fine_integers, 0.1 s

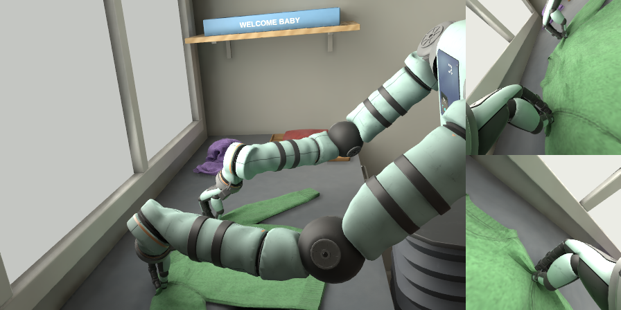R 603 -74 793, 1 1 -100, 94 -33 1, 0, tips 13 29 104, 18 40 104, 3 36 105. L 626 178 792, 0 0 -100, -65 76 0, 0, tips 15 -33 103, 18 -44 104, 4 -34 104. Base. Camera 253 803 1290, 29 -90 -32, -96 -27 -9
60295,-7434,79299,-25596,-18206,-154,0,1334,2852,10368,1760,3952,10435,346,3649,10471,62626,17781,79248,-10901,29423,12,0,1483,-3297,10278,1771,-4404,10407,372,-3447,10371,0,0,0

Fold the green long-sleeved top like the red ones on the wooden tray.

60203,-7428,79812,-25596,-18202,-122,0,1832,6489,8272,1440,1679,9000,528,2516,9714,62549,17783,79738,-10909,29439,31,0,1872,-6551,8247,1567,-2247,9173,527,-2457,9674,-3,-13,-1
